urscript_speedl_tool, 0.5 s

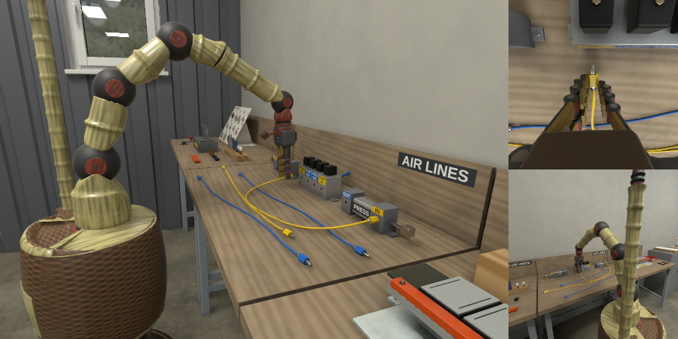R 126 307 1112, 8 100 4, 37 1 -93, 16. Base. Camera 365, 0 25 97, 100 0 0

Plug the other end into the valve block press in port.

speedl(in_tool([0.009, 0.008, 0.015, -0.01, -0.15, 0.09]), a=5)
rq_move(255)
set_base([0.000, 0.000, 0.000])
